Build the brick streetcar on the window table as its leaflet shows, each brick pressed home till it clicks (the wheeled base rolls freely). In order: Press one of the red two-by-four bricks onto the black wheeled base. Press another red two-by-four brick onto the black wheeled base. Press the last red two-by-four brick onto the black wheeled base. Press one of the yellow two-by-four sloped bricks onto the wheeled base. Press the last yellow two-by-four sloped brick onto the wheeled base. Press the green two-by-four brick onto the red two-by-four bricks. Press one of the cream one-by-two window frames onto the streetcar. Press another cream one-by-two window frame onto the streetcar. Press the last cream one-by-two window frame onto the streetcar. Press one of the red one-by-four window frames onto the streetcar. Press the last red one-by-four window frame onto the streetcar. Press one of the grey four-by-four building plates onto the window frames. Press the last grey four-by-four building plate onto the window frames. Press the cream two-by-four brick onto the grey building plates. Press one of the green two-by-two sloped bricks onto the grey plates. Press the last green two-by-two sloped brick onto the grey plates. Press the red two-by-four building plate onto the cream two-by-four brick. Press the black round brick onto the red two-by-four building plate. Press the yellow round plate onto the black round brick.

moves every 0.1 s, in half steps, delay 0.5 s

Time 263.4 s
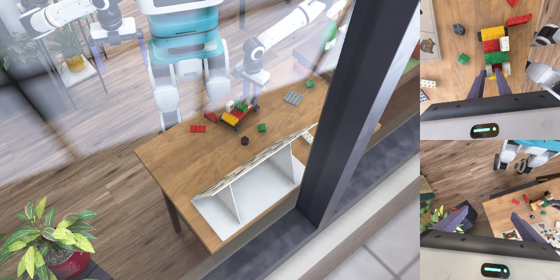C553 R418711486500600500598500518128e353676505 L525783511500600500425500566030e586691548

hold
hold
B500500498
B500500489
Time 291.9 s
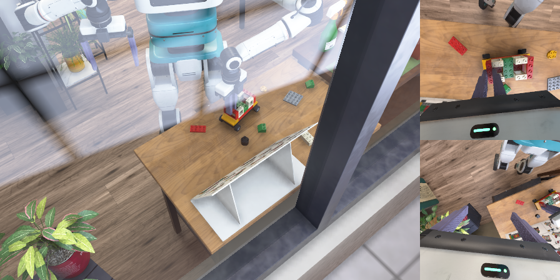C553 R410711490500600500600500509128e347676514 L505781497500600499565501576015e571688525

L501518502
L501516502
hold
hold
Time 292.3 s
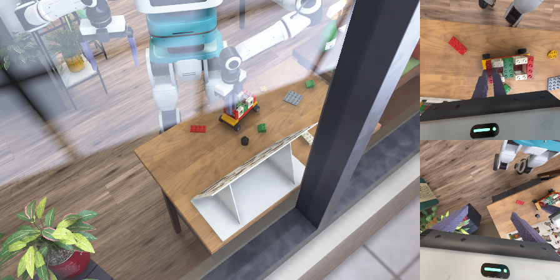C553 R410711490500600500600500509128e347676514 L505781497500600499565501576015e570689524

L503510505
L503504505
L502502503
hold
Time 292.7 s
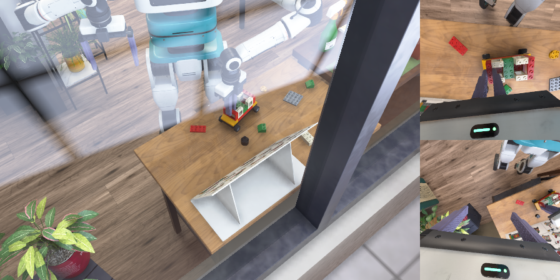C553 R410711490500600500600500509128e347676514 L505781496499600499565501576015e571689524

hold
L500502500502500499516
L500500500
hold
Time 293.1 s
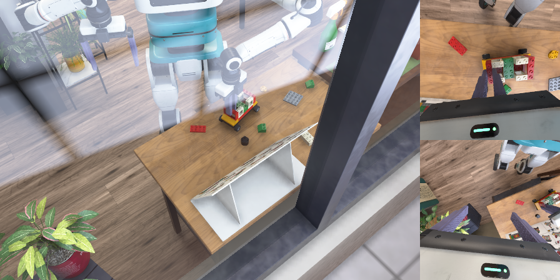C553 R410711490500600500600500509128e347676514 L505781497500600499565501576015e571689525

hold
hold
hold
hold
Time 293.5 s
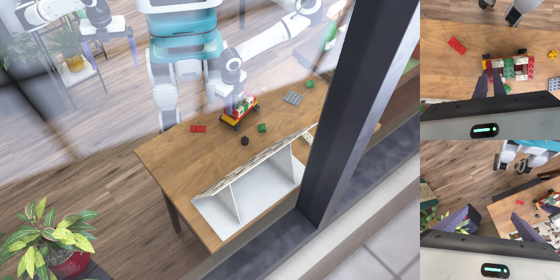C553 R410711490500600500600500509128e347676514 L505781497500600500565500576015e570689524

hold
hold
L500478500500500500540
L507456500500496500540
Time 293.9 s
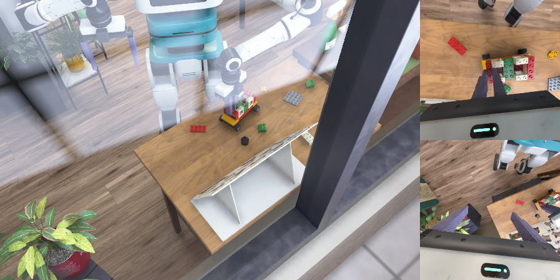C553 R410711490500600500600500509128e347676514 L505781497500600500565500576025e570689524

Re500500500 L547452491500476500526e531470532
L587460478500454500500e552474557
L609472473500444500500e553486565
L614484472500444500500e548494564
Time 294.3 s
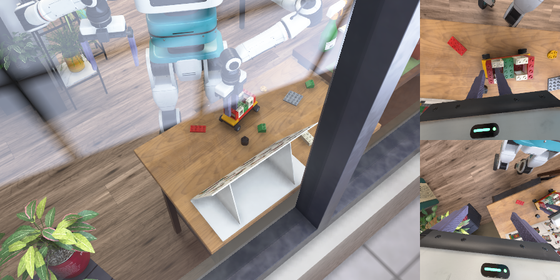C553 R410711490500600500600500509128e347676514 L505780497500600500565500576052e571688524

Re502500499 L615494474500444500500e538498557
L615502474502444499500
L614506472502446499500
L615506471499446498500
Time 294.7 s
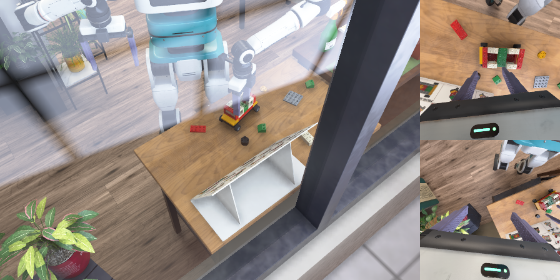C553 R410711490500600500600500509128e347676514 L521771493500600500540500592078e580683535

L615514474499444498500
L614518472499444498500
L614522472499444498500
L612526473499446498500
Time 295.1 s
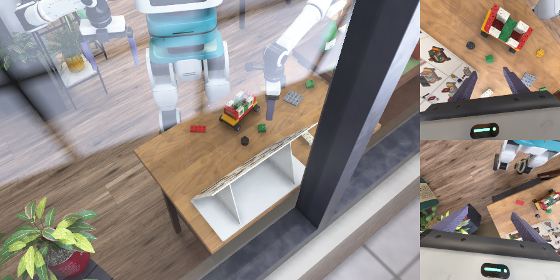C553 R410711490500600500600500509128e347676514 L547770486499600501498499600078e587684546

L609534473499446498500e491510479
L606540472499446498500
L600548474499446498500
L590554476499448498500
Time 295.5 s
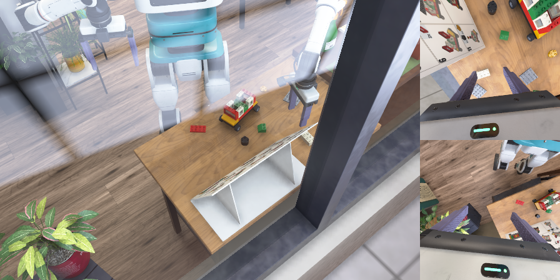C553 R410711490500600500600500509128e347676514 L572774479499600500455499589078e589686549

L557536484498468497500
hold
hold
L499500498
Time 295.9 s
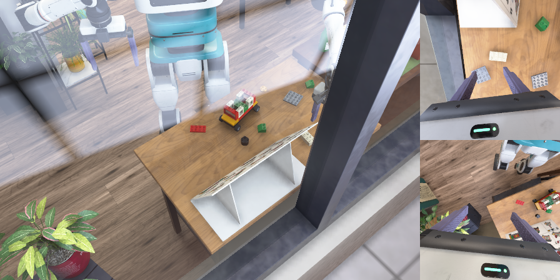C553 R410711490500600500600500509128e347676514 L596783473499600501422499563078e585691543

hold
L499506498500500500500
L499540498
L499576498
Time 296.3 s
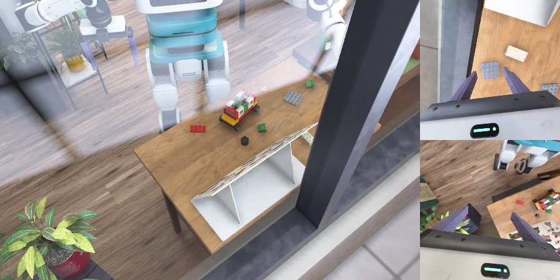C553 R410711490500600500600500509128e347676514 L603787471500600500414500551078e583694539

L500568500
L500534500
L500510500
hold
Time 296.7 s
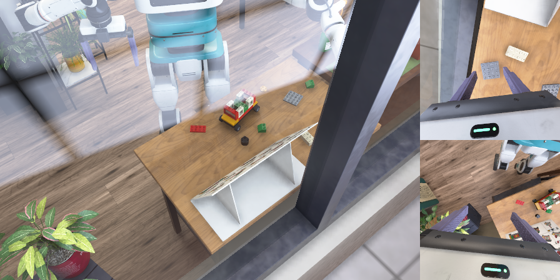C553 R410711490500600500600500509128e347676514 L603791471500600500414500551078e581696538

hold
L502500499500500500475
hold
hold
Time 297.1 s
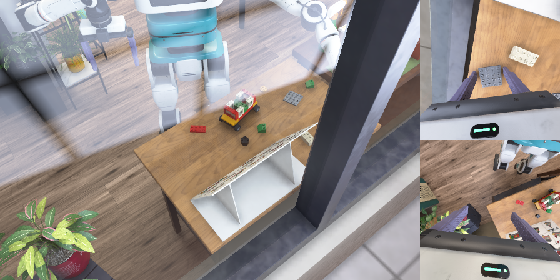C553 R410711490500600500600500509128e347676514 L603801471500600500414500551078e578702535

hold
hold
hold
hold
hold
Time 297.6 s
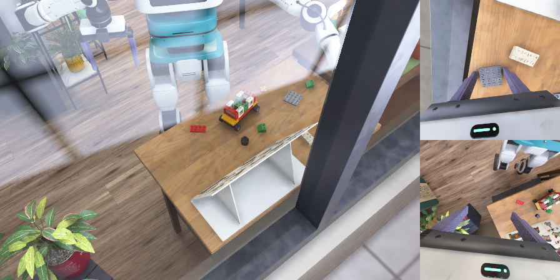C553 R410711490500600500600500509128e347676514 L603801471500600500414500551072e578702535

L500448500
L494398502
L465396512501502502500
L430420521501504502500
L408440525503506501500
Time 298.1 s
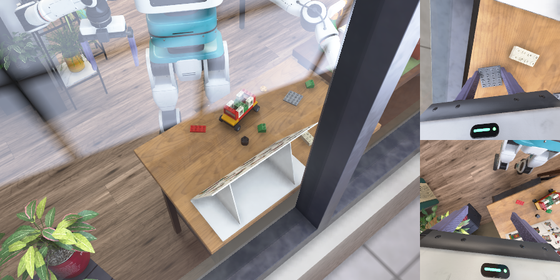C553 R410711490500600500600500509128e347676514 L603801471500600500414500551063e578702535

L396452528503506501500e518468534
Re498500501 L390464530501504502500e511474524
L389474531501504502500
L386480531501506502500
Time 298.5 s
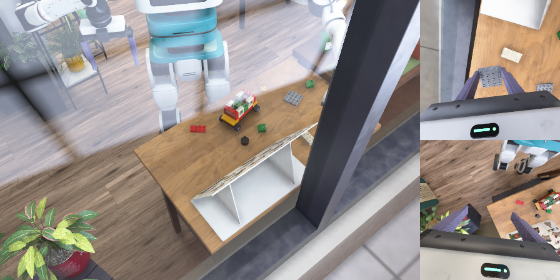C553 R410711490500600500600500509128e347676514 L595780473500600499415501553063e587689545

L386484531502506503500
L384490532502506503500
L384494532501506502500
L384498532e483494463
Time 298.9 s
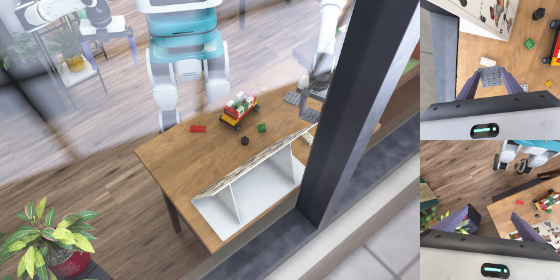C553 R410711490500600500600500509128e347676514 L572772480501600499417501556063e590684551

L386504531501504502500e473492453
L385510529501506502500
L387514530501506502500
L389522528501506502500
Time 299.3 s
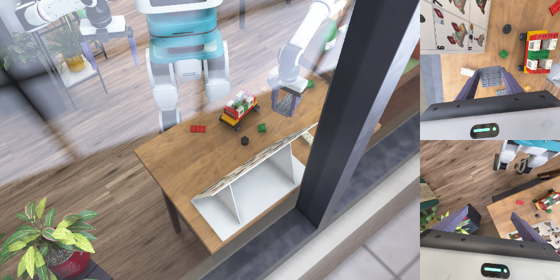C553 R410711490500600500600500509128e347676514 L547769487501600499420501560063e588683547

L396532528501506502500
L433522518
hold
L500500500
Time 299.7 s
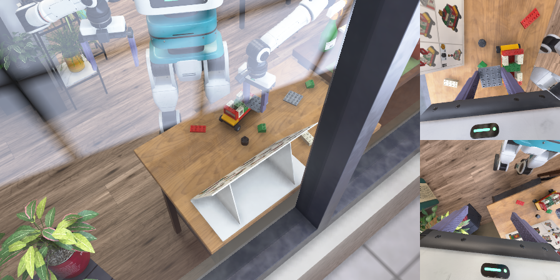C553 R410711490500600500600500509128e347677514 L521771495501600500422501563063e581683535

L503500501498500501500
hold
hold
hold
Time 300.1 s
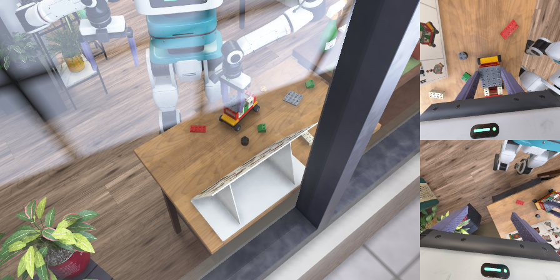C553 R410711490500600500600500509128e347677514 L506775499500600500424500565063e573685526

hold
hold
L500504500
L500510500
L500512500
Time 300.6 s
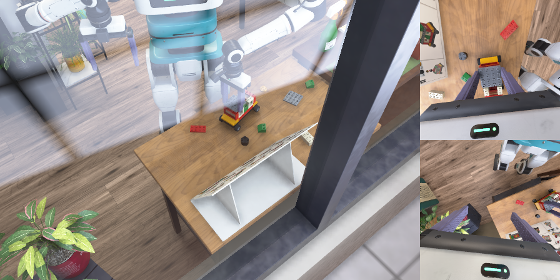C553 R410711490500600500600500509128e347677514 L507775499500600500424500565063e573685527

L500510500
hold
L498502501
L497504502
hold
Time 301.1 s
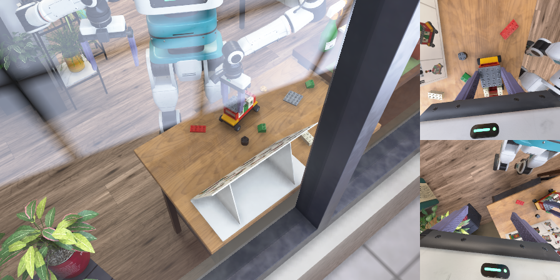C553 R410711490500600500600500509128e347677514 L507777499500600500424500565063e573686527

L499510503
L501518502
L502524503
L503530505
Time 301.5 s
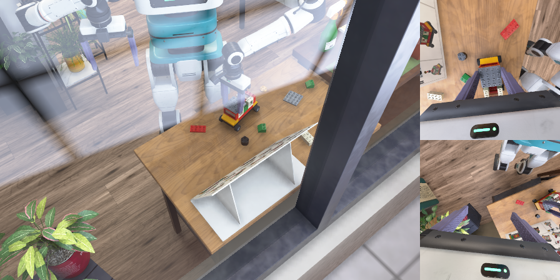C553 R410711490500600500600500509128e347677514 L507777499500600499424500565063e573686526

L502528503
L503524505
L504516507
L504506507
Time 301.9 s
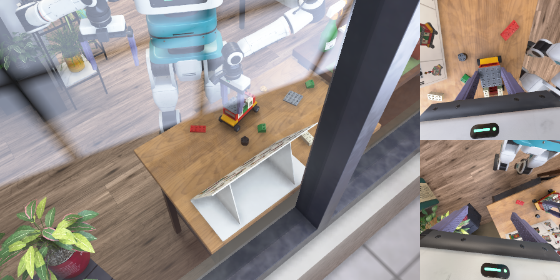C553 R409711491500600500600500509128e347677514 L506778499500600499424501565063e573687526

L503504505
L501504502
hold
hold
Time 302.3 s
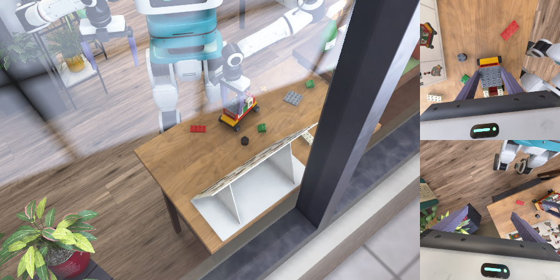C553 R410711490500600500600500509128e347677514 L506778499500600499424500565063e573687526

hold
L501504502502500499515
L501502502
hold
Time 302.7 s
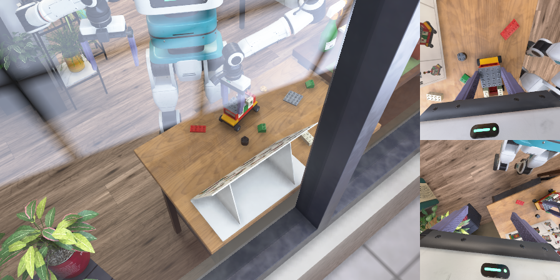C553 R410711490500600500600500509128e347677514 L507778499500600499424500565063e573687527

hold
hold
hold
hold
hold
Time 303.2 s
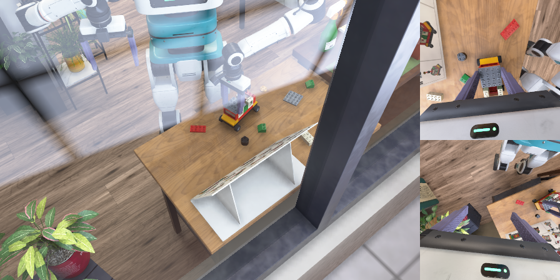C553 R410711490500600500600500509128e347677514 L507778499500600500424500565063e573687527

L500484500
L507466503
L542458520500498500500
L580460540500496500500
L599472551500496500500
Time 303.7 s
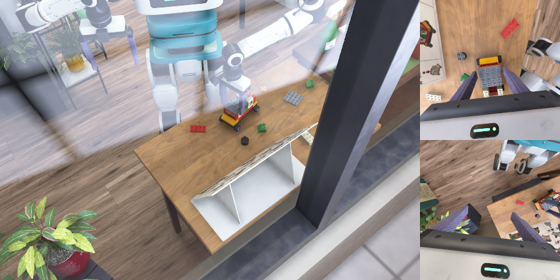C553 R410711490500600500600500509128e347677514 L507778499500600500424500565078e573687526

L606490554500496500500e567494621
L606504554502496499500e552508624
Re501496502 L606514554502496499500e540518628
L606524554502496499500e526522629
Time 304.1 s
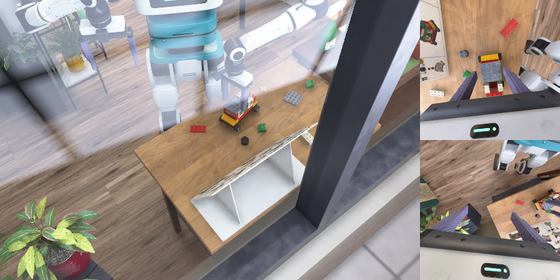C553 R409711490500600500600500509128e347677514 L513771502500600500423500564078e581684536

L606530554502496499500
L600540553502496499500
L597550551502496499500
L590562545501496497500
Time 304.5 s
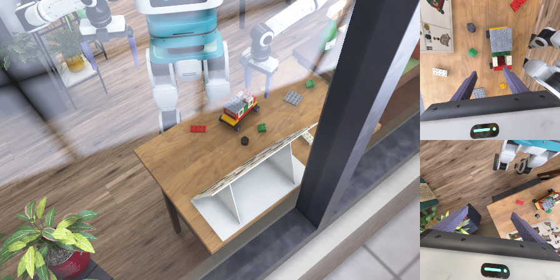C553 R410711490500600500600500509128e347677514 L537770513500600499421500562078e594686565

L579566539501496497500
L547542524
L517512508
hold
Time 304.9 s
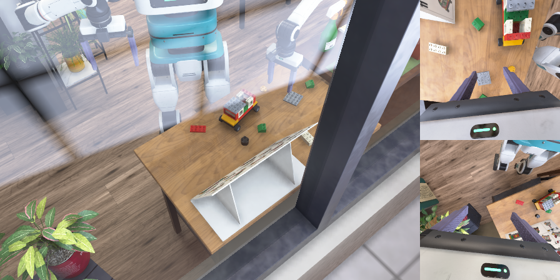C553 R410711490500600500600500509128e347676514 L560777525499600500419499559078e596690590

L499500498
L499508498
L499544498500498500500
L500574500
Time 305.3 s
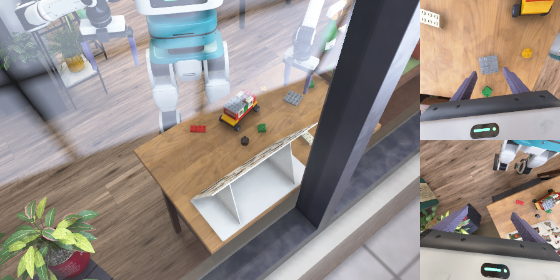C553 R410711490500600500600500509128e347676514 L574788531500600500418500558078e595690597

L500560500
L498528501
L498508501
L500502500
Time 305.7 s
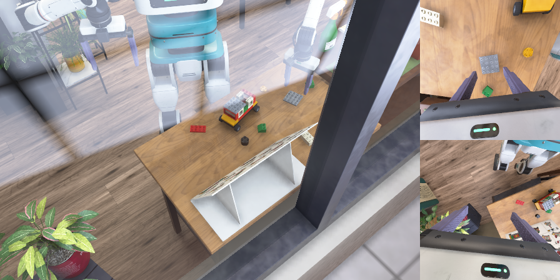C553 R410711490500600500600500509128e347676514 L574790531500600500418500557078e595690594

hold
hold
L500500500500500500475
hold
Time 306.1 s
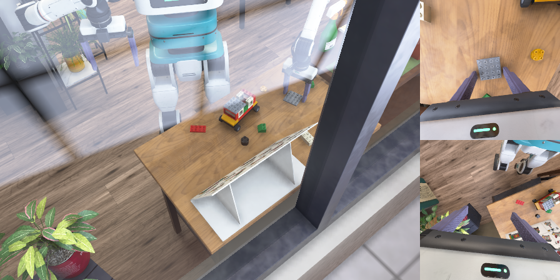C553 R410711490500600500600500509128e347676514 L574801531500600500418500557078e596690589

hold
hold
hold
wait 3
L500448500
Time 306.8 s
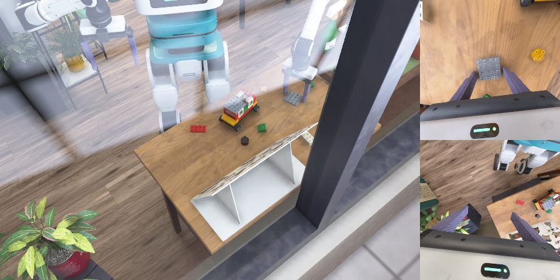C553 R410711490500600500600500509128e347676514 L574801531500600500418500557064e596690589

L495398496
L470396491500502500500
L440416482502506499500
L420436474502506499500
L409454472501504502500
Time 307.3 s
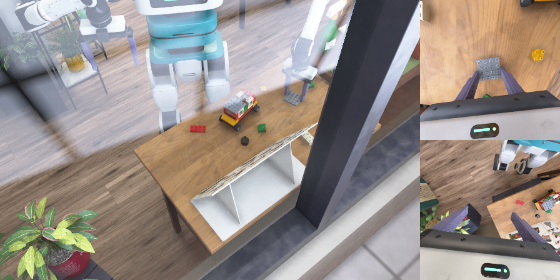C553 R410711490500600500600500509128e347676514 L574796531500600500418500557063e596690592

L402466469501504502500
L398476467501506502500
Re500500500 L396486466501506502500e490488381
L398496467500506500500e482486375
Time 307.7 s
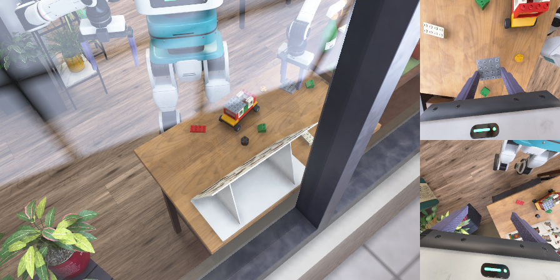C553 R410711490500600500600500509128e347676514 L562777528501600500420501559063e596689592

L400508468498506501500e467494375
L406518471499504503500e459504385
L442514481
hold
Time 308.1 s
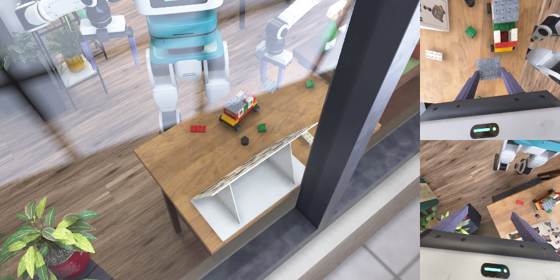C553 R410711490500600500600500509128e347676514 L540771521500600501422500562063e595687569

hold
L501500502
hold
hold
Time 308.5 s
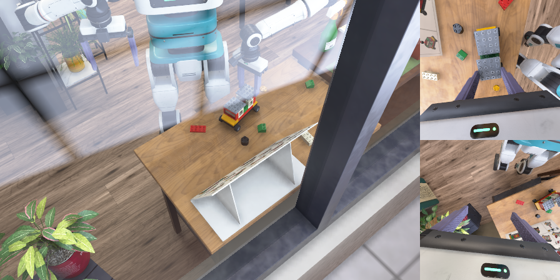C553 R410711490500600500600500509128e347676514 L521773516501600501424500565063e587687545

hold
hold
L503510501
L504518502
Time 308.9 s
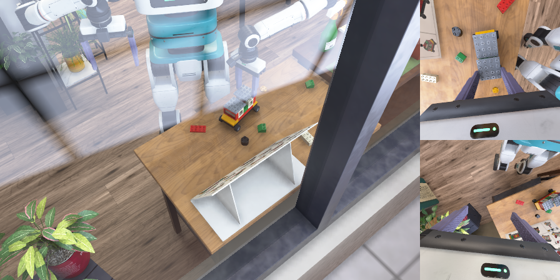C553 R410711490500600500600500509128e347676514 L521774516500600500424500565063e587687546

L503516501
L500510500
L499504498
L498502497
L498502497
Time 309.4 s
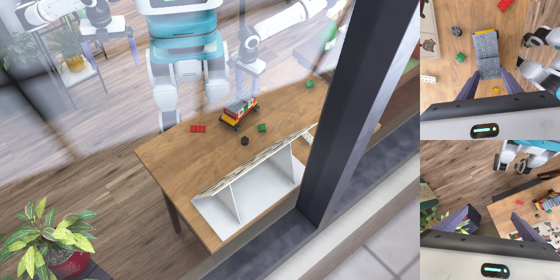C553 R410711490500600500600500509128e347676514 L521776516500600500424500565063e587688546

L499504498
L497502499
L497502502
L498504504
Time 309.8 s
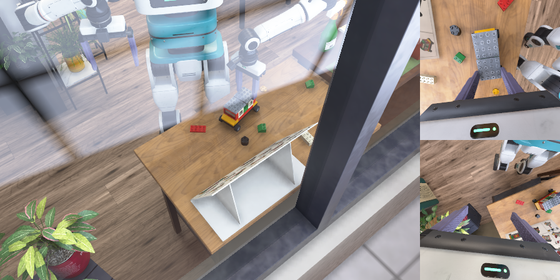C553 R410711490500600500600500509128e347676514 L521777516500600500424500565063e587689545

L498506504500500500500
L499510503
L499516503
L501524502
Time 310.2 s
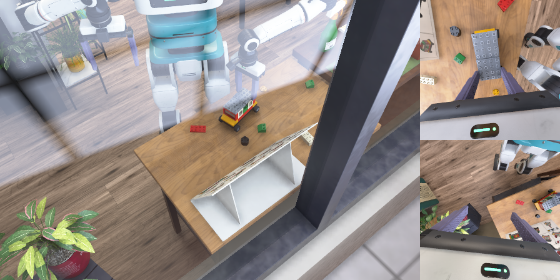C553 R410711490500600500600500509128e347676514 L521777515500600500424500565063e587689545

L502530503
L502526503
L503524505
L503514505
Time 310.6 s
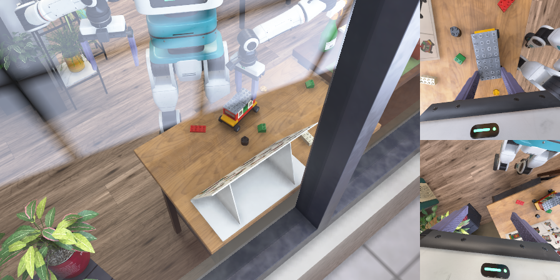C553 R410711490500600500600500509128e347676514 L521777515500600499424501565063e587689545

L504506507
L502504503
hold
hold
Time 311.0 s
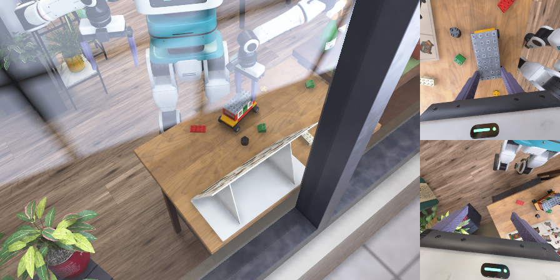C553 R409711491500600500600500509128e347676514 L520778515500600499424500565063e587690544

hold
L499504503500500500515
L499502503
hold
